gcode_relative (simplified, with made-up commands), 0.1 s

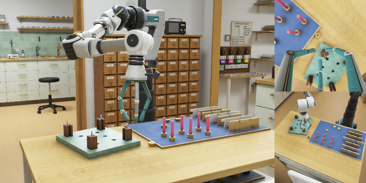R 545 -470 859, 2 -6 -100, -2 -100 6, 44, tips 0 -28 199, 25 14 199, -25 14 199. Base. Camera 1464 -1134 1145, -80 58 -16, 59 81 0

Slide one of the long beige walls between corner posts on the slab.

G91 G1 X7.5 Y22.4 Z3.0 A0.3 B0.5 C4.7 S44.3
